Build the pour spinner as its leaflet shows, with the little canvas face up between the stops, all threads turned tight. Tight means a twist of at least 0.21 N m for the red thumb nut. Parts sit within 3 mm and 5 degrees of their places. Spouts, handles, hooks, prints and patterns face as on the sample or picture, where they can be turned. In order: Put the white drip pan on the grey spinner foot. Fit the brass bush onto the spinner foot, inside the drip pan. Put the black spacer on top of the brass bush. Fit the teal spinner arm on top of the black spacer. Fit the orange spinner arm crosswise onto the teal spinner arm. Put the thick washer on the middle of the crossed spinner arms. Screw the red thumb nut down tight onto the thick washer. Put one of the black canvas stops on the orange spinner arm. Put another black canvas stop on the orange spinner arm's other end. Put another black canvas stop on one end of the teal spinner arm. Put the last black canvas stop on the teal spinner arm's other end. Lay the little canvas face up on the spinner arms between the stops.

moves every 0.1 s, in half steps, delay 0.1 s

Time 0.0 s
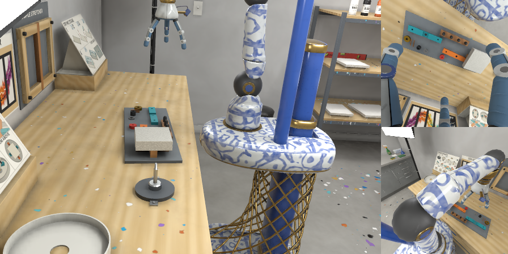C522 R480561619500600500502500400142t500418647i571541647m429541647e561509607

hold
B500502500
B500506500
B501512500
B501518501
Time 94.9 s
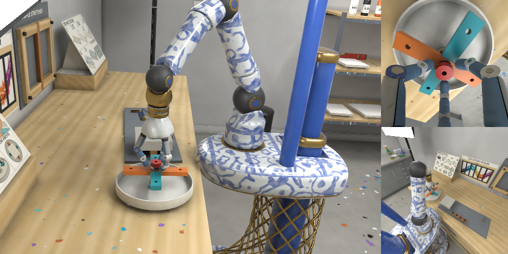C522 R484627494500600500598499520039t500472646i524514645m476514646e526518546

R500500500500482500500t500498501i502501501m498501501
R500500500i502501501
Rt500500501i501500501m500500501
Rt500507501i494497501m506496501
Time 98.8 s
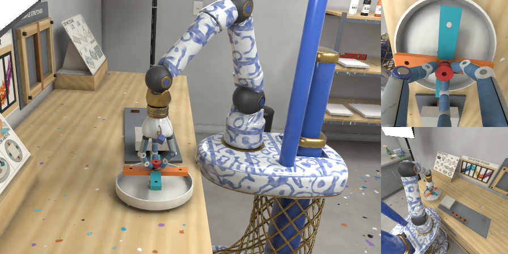C522 R483627495500600500409500542024t500479645i518510645m483509645e535517536

R503496497500608500500
R502498499503608500500
R502498499502610499500
R502498499500608500500
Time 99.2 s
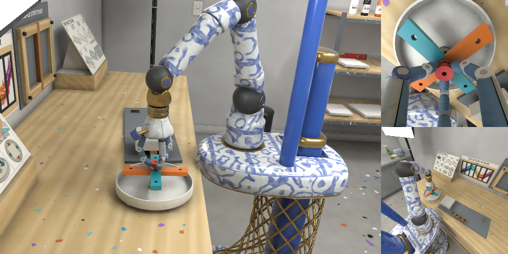C522 R484627495500600500470500595024t500479645i518510645m483510645e537517534

R502498499501606502500t500518491i478486486m522487486
R502498499501600502500t500506497i492495496m508495496
R500498500500586500500t500499500i500501500m499500500
R500498500500550500500t500499500i500501500m499500500
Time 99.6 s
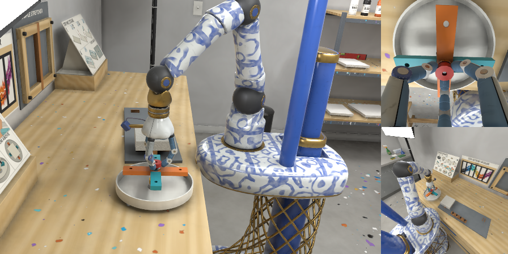C522 R484627495500600500546500589026t500478646i519510646m483510645e540517531

R497498500500510500500t500499500i501501500m498501500
R498498501500466500500t500498500i501501500m498501500
R500500500500428500500t500494500i505502500m494503500
R500500500500406500500t500492500i506503500m492504500
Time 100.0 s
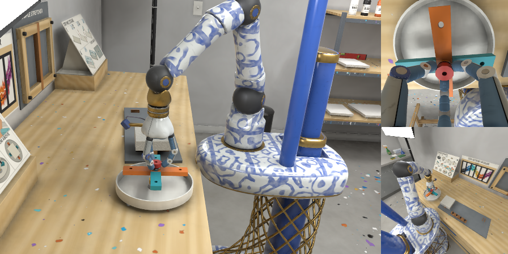C522 R484626495500600500541500591031t500476646i520512646m480511646e540517531

R500500500500396500500t500494500i506503500
R500498500499392498500t500497501m496502501
R500498500499390498500
R498500501498390501500i501501501
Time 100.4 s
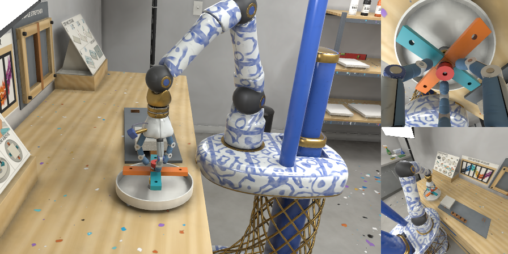C522 R484626495500600500464500593046t500469646i527515646m473515646e537517533

R501500502498392501500
R501498502499392498500e495500507
R500498500499392498500
R500500500500392500500
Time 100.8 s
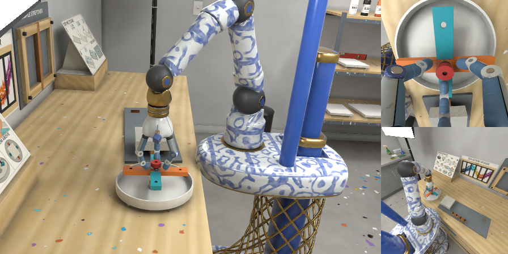C522 R484626495500600500407500536047t500469647i527516647m473515647e536517536

R500500500500390500500
R500500500500390500500
R500500500499392498500
R500498500499392498500
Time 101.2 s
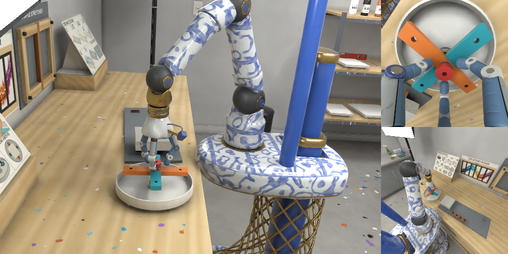C522 R484627495500600500411500454047t500469647i527516647m473515647e534517538

R500498500498390501500
R500500500498392501500
R500500500500392500500
R500500500500390500500
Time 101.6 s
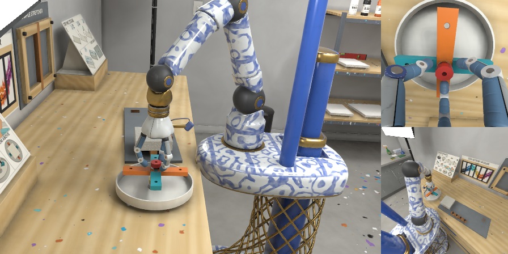C522 R484626495500600500474500403047t500469647i527516647m473515647e532517540

R500500500500392500500
R500498500500390500500
R500498500499392498500
R501500502499392498500
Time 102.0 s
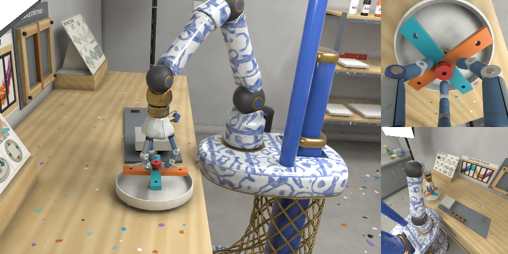C522 R484626495500600500554500416047t500469647i527516647m473515647e529517543

R500500500500392500500
R500500500498392501500
R500500500498392501500t500501499i498499499m502499499e493500508
R498500501500400500500t500505499i494496498m506497498
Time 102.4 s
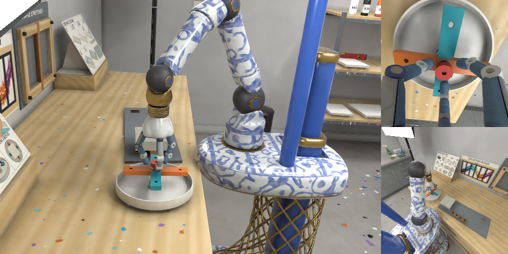C522 R484627495500600500599500483047t500469647i527516647m473515647e527517545

R500500500500414500500t500501500i499499500m501500500
R500498500500450500500t500505499i494496498m506497498
R501498502500484500500t500499501i502501501m498501501
hold
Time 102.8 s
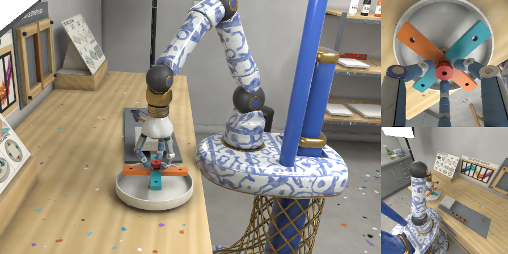C522 R484626495500600501594500534037t500473646i523513646m477513645e525518547

Rt500501500i500500501m500500501
Rt500508500i493497501m506496501
Rt500507500i494497500m506497500
Rt500507497i491495496m509495496
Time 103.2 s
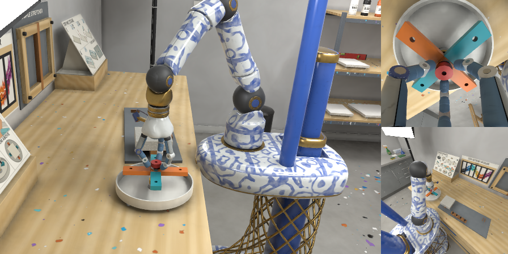C522 R484626495500600501594500534033t500476647i522512647m478512647e525517547

R500500500t500515492i481489489m519489489
Rt500524487i472484481m528484481
Rt500525487i471484480m528484481
Rt500523488
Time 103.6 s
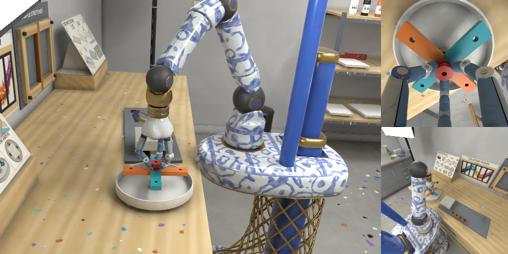C522 R483627495500600501594500534025t500479645i518510645m482510645e525518547

Ri472484481
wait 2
R500498500500538500500
R500498500500576500500
R500498500500594500500
